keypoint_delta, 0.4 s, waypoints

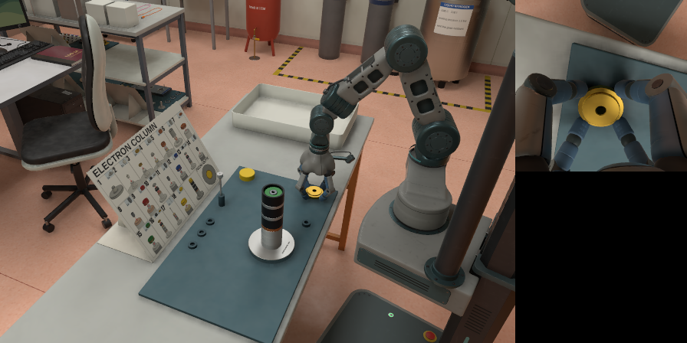R 186 862 1063, 0 100 0, -80 0 -60, 53, tips 0 -36 157, 36 0 158, 0 36 157, -36 0 157. Camera 890, 0 59 80, 100 0 0

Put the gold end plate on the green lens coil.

R497477496486499490514499511t500512496i482500493m500481493r520500493
